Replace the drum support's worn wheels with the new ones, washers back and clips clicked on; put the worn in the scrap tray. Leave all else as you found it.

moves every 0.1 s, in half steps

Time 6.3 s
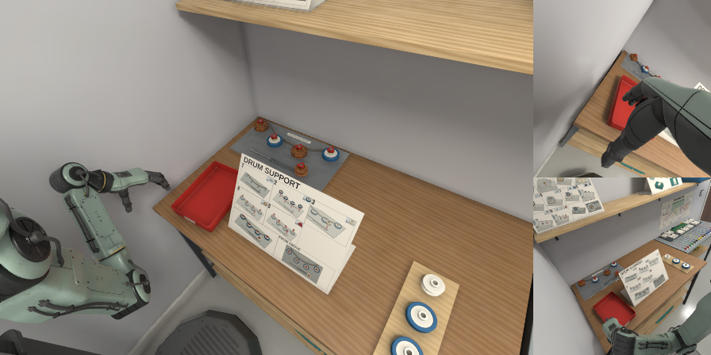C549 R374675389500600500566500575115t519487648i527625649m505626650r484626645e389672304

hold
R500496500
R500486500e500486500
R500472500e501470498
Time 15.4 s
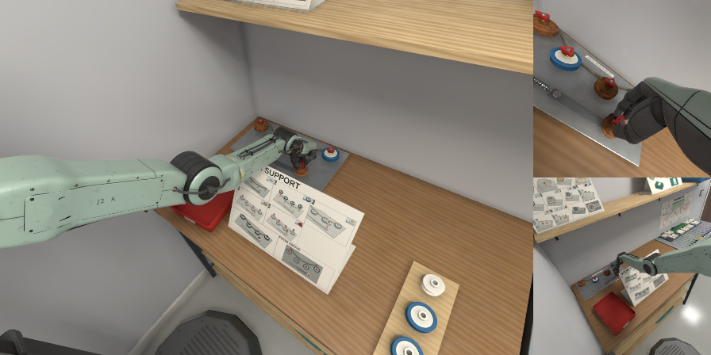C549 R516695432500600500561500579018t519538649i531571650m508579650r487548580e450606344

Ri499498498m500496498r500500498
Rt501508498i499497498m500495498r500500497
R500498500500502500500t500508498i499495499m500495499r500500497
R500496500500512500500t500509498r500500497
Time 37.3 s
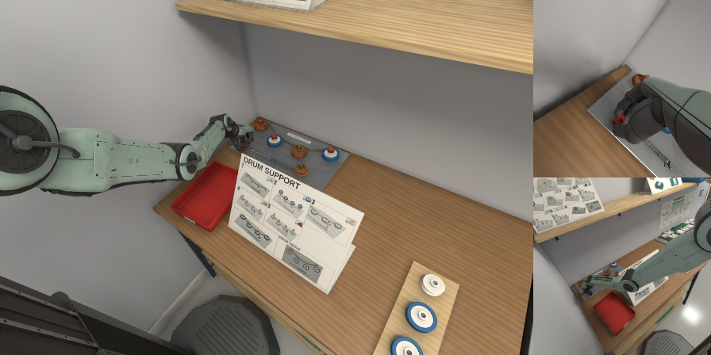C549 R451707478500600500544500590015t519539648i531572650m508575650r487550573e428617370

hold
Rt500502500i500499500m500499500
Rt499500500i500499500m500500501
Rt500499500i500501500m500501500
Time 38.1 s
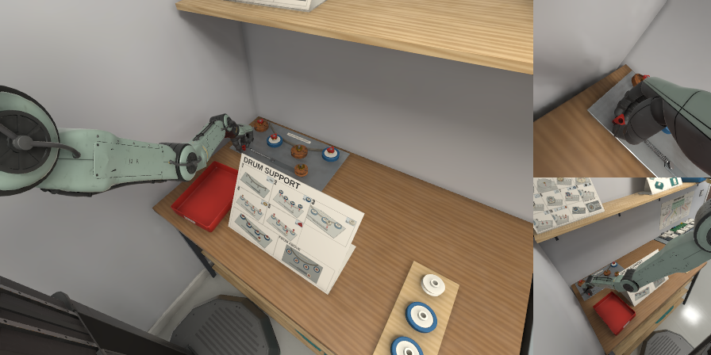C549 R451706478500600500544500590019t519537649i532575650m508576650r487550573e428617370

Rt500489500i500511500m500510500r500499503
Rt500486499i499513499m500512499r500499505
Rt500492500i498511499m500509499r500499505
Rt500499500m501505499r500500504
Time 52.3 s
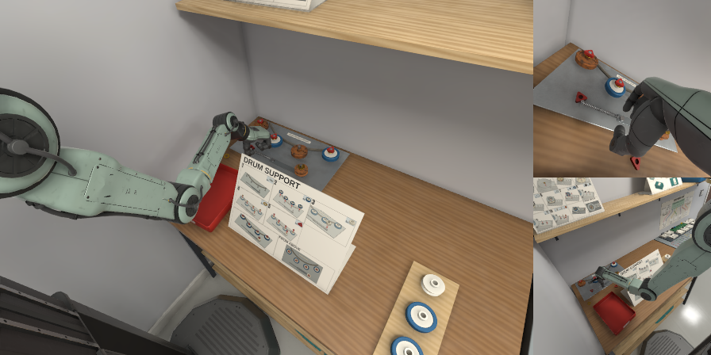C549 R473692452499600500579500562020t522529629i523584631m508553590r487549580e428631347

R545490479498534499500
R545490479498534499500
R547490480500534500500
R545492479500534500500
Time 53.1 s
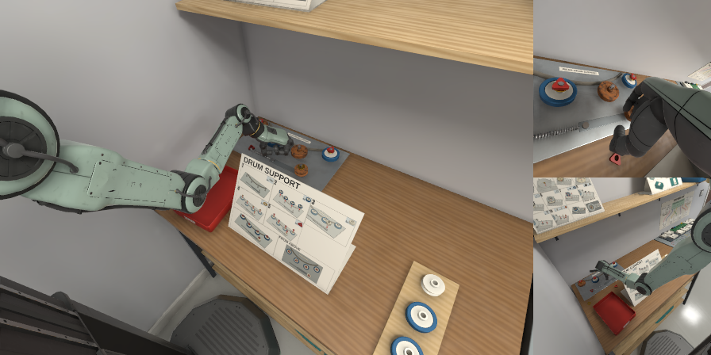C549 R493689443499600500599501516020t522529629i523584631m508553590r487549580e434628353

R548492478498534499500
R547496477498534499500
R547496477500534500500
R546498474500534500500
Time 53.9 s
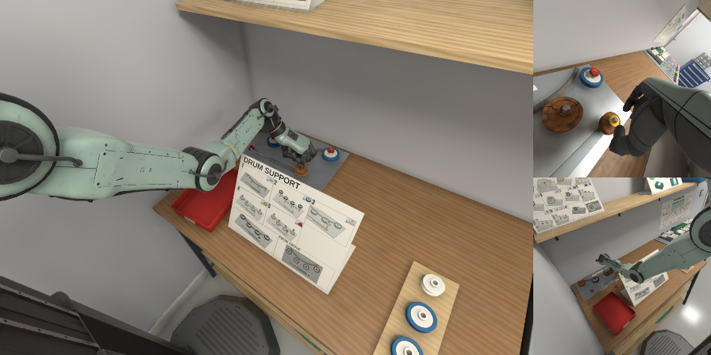C549 R514690432500600501593501463020t522529629i523584631m508553590r487549580e445618363

R518530492498514499500
R505528497
R498518499
R500504500500500500500
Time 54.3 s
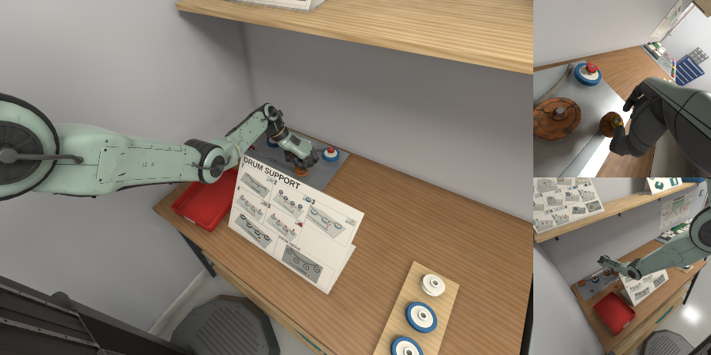C549 R516695431500600500591500460020t522529629i523584631m508553590r487549580e448615366

hold
hold
hold
R502512501
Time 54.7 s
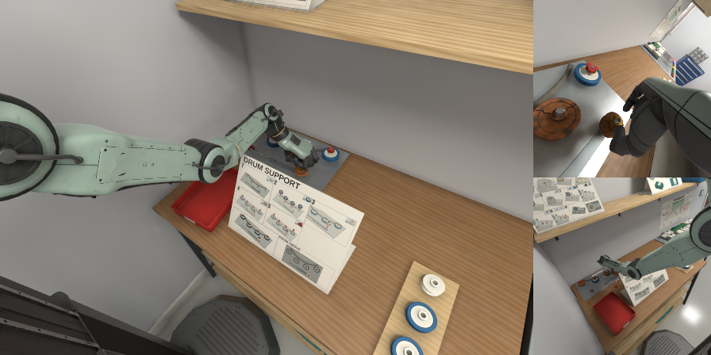C549 R516695431500600500591500459020t522529629i523584631m508553590r487549580e448615366

R502522501
R502522501
R500520500
R500512500
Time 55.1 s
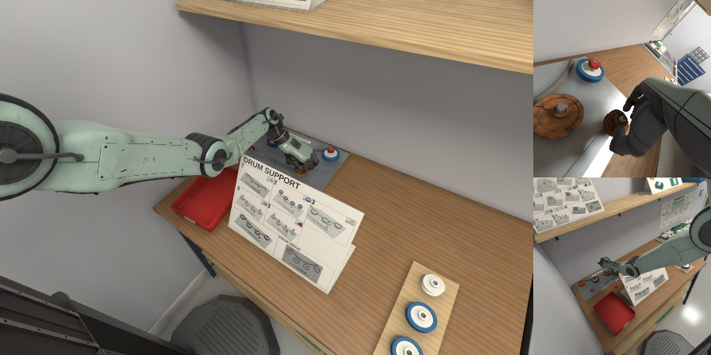C549 R516700431500600500591500459020t522529629i523584631m508553590r487549580e449612369

hold
hold
Rt500502500i500498500
Rt500505500i500495500
hold
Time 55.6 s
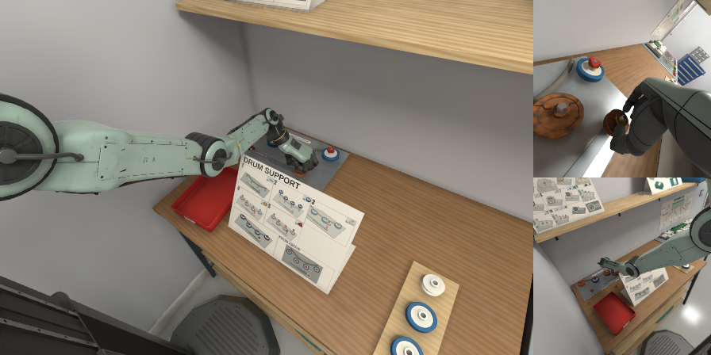C549 R516700431500600500591500459017t522531629i523582631m508553590r487549580e449612369

Ri501495500
Ri501495500
Rt500501500i501495500
Rt500502500i500495500
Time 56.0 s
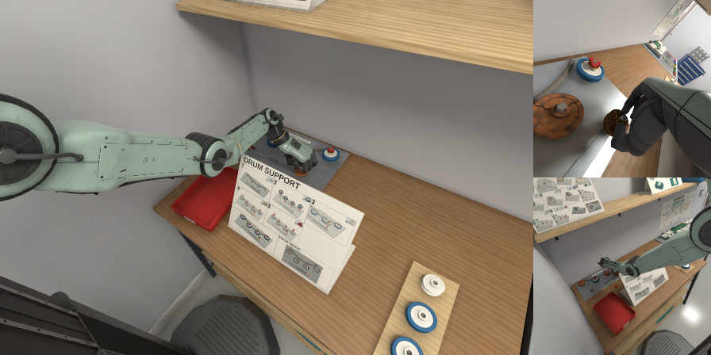C549 R516700431500600500591500459012t522534629i524576631m508553590r487549580e449612369

Rt500500499i500498499m500500499
Rt500502498i500497497m500500496r500500497
Rr500500496
R500498500t500504499i501495498m500500496
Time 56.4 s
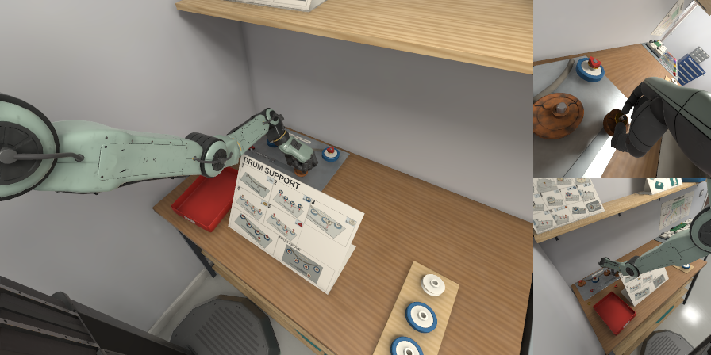C549 R516700431500600500591500459011t523534628i524576630m508553586r487549577e449612369

R500488500i501495499m500500496r500500497
R500476500m500500496r500500497
R499470502m500500496r500500497
R496468502m500500496r500500497
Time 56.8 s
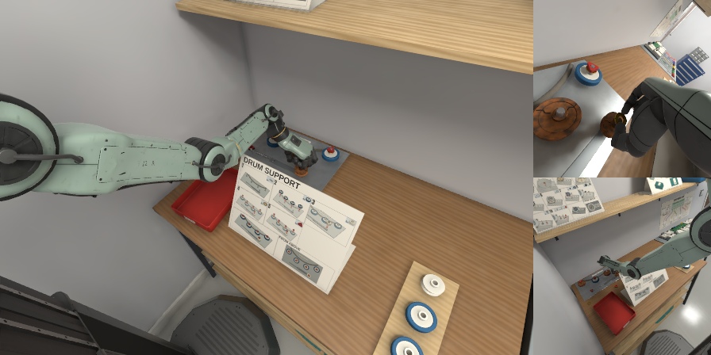C549 R516695431500600500591500459010t522534629i524575631m508553581r487549573e448614367

R483468504500498500500
R467470508500496500500m500501498r500501498
R441486512500494500500
R419504520500492500500
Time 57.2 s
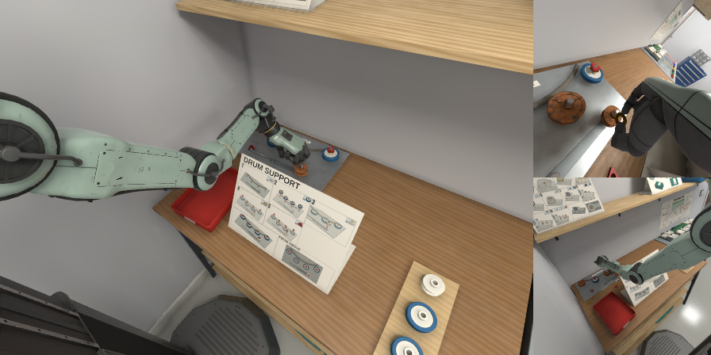C549 R506690434500600500593500463011t523534629i524576631m508554578r487550571e443619364

R406516522500492500500r500501498
R402520523500492500500
R404526522499492502500
R405528523499490502500
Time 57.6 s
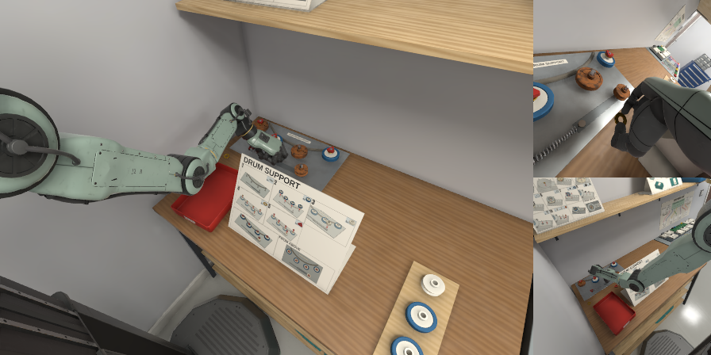C549 R485695439500600500595500469011t523534629i524576631m508554578r487550569e433622363

R405532523499490502500
R409536522502492501500
R426544521502494501500
R447550512499496502500
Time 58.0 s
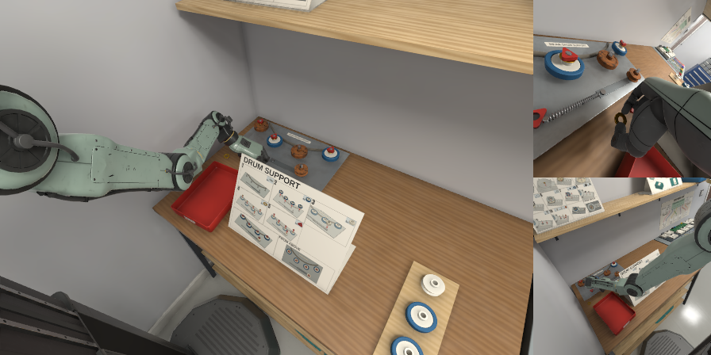C549 R467704443500600500597499474011t522534629i524575631m508554578r487550569e425621365

R472546508
R492540503502498501500
R499534502
R500526500
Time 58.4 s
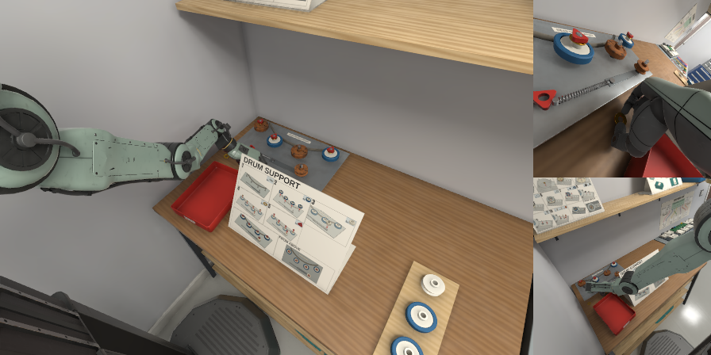C549 R464713444500600500597500475011t522534629i524575631m508554578r487550569e424617371

R500514500
hold
hold
Rt500502499i500497499
Rt500501500i500499500
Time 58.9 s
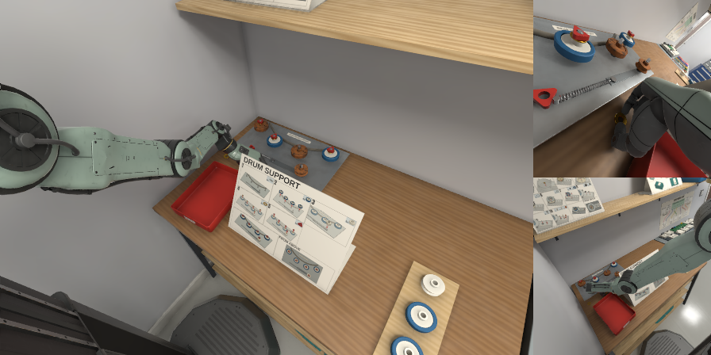C549 R464714444500600500597500475011t523534629i524575631m508554578r487550569e424616372

Rt500499500i500501500
hold
Rt500499500i500502500
Rt500498500
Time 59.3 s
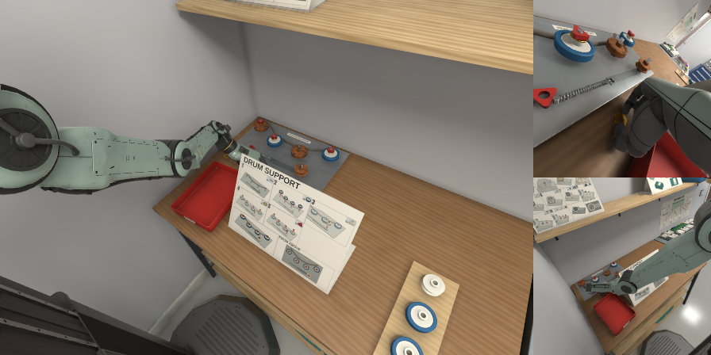C549 R464714444500600500597500475012t522533629i524576630m508554578r487550569e424616372

Rt500496500i499505501
Rt500494500i499510501m500499503r500499503
Rt500496500i498510500m500499506r500499506
Rt500499500i499509500m500499508r500498507
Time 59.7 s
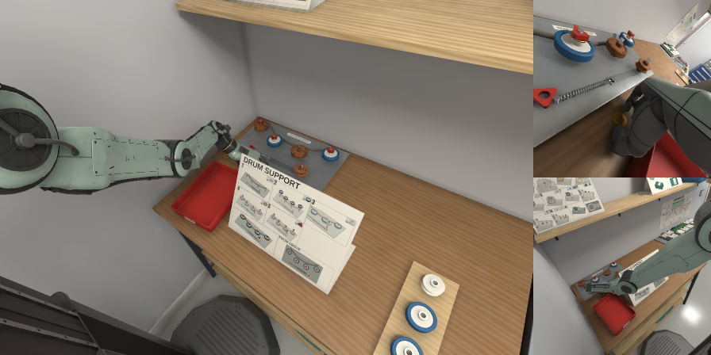C549 R464714444500600500597500475022t522528629i523585630m508553583r487549573e424616372

R500500500i499505500m500500507r500499507
R500488500m500500505
R500474500r500500503
R502458501i500497500
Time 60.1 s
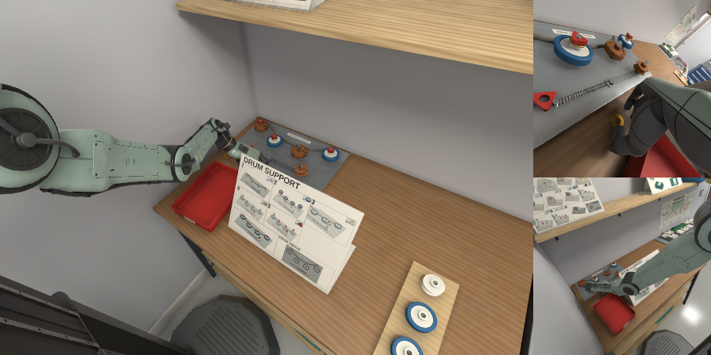C549 R464710444500600500597500475023t522528629i522588630m508552589r487548579e424618369

R502450501i501496500m500500501
R500446500
R501444498i500498500
R500444500
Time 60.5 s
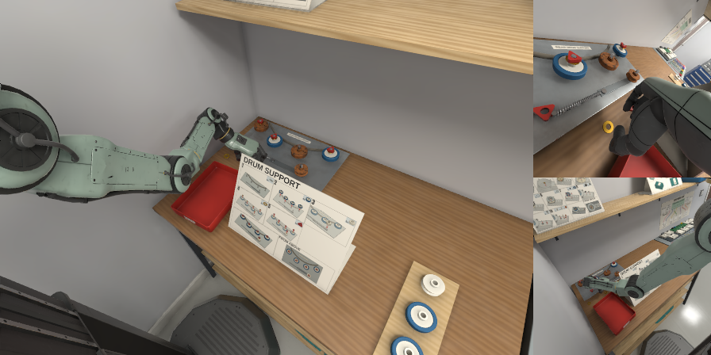C549 R464698444500600500597500475021t522528629i523584630m508552590r487548579e423622364

R500448500
R502458501
R502472501
R500486500
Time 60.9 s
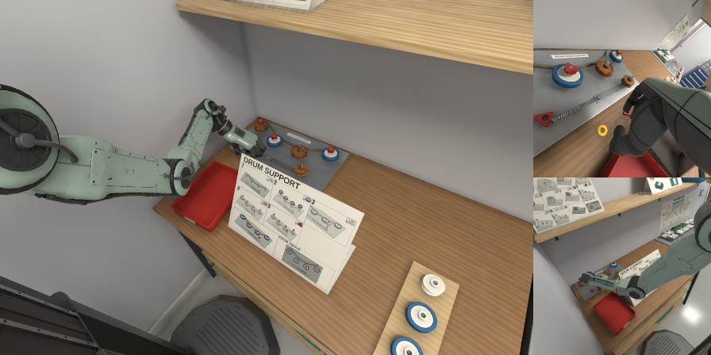C549 R464690444500600500597500475020t522529629i523584630m508552590r487548579e423624362

hold
hold
hold
Rt500498504i500505507m500500505
Rt500487515i501517517m499502524
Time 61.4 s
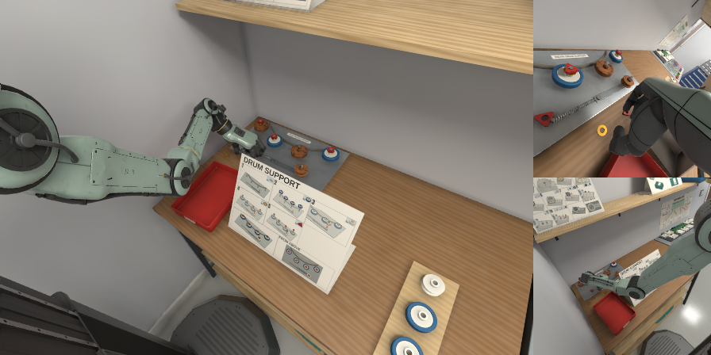C549 R464689444500600500597500475022t522528630i522586632m508552591r487548579e423624362

Rt502471519i505531518m498526548
Rt498466513i507532510m500564551
Rt498474503i506518502m501561531
Rt497487498i504505500m502542509
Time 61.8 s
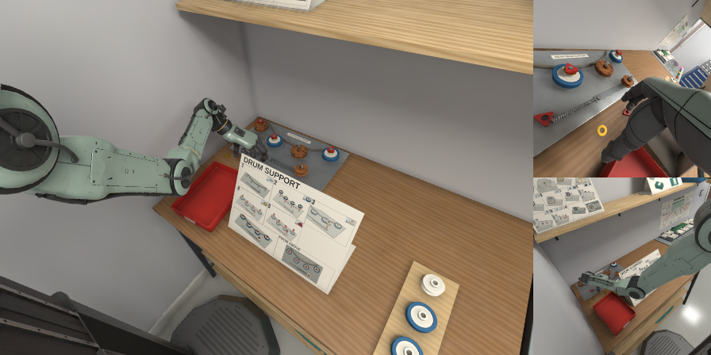C549 R464689444500600500597500475108t521490648i529623650m507613650r487548579e423624362

Ri502503499m501519500
hold
hold
Ri500501500
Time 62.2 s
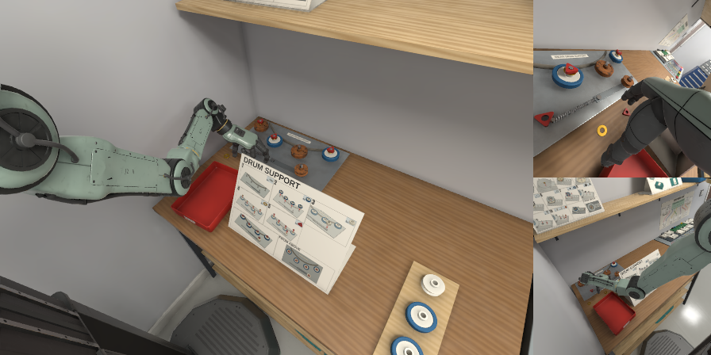C549 R464689444500600500597500475115t520488647i531625649m508626650r487548579e423624362

hold
Rt500502501i500498501
R510500498t500509501i500493501m500496500
R527498494500502500500t500512501i500490501m500493500
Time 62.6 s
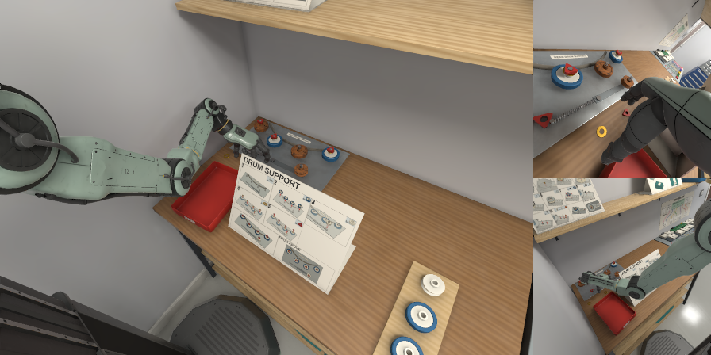C549 R466689444500600500597500475109t520494649i531620650m508623650r487548579e423624362

R550494488500506500500t500513500i500489500m500490500
R575490484500508500500t499511500i500490500m500489500
R589488480500508500500t499511500i500490500m500489500
R596486478500508500500i500490500m500490500
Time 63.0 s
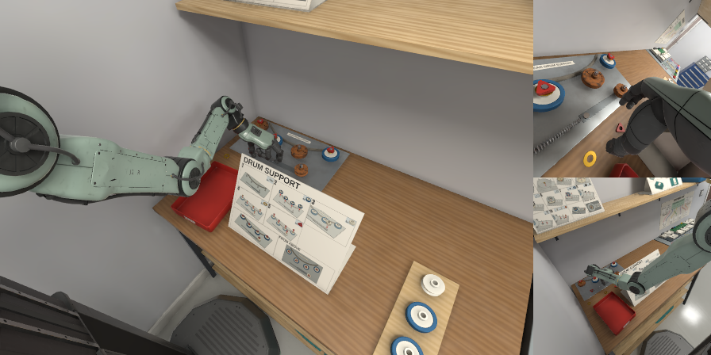C549 R483687440499600500595501470080t519508649i530606650m508609650r487548579e430623362

R599484478500510500500t500506500i500492500m500490500
R599484478501510498500i500497500m500495500
R596488478501508498500i500498500m500495500
R596492478498508499500t500502500m500499500
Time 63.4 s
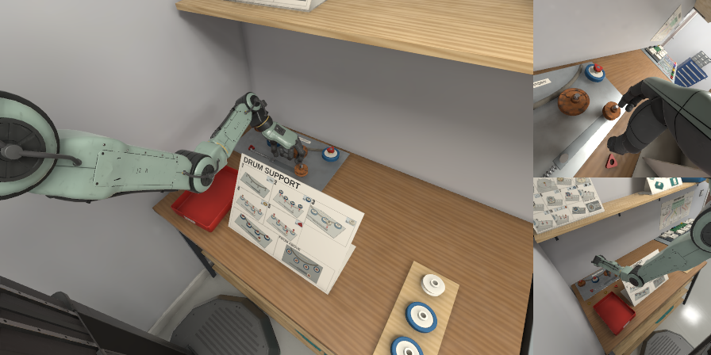C549 R505684435499600500593501463069t519512649i530600650m508601650r487548579e440620363

R581502480498508499500t501507500i500496500m500497500r500500498
R559520488501506498500t500501500i500500499m500499500r500500501
R533536492501504498500t500498500i500500499m500499500r500500501
R511544496i500501500
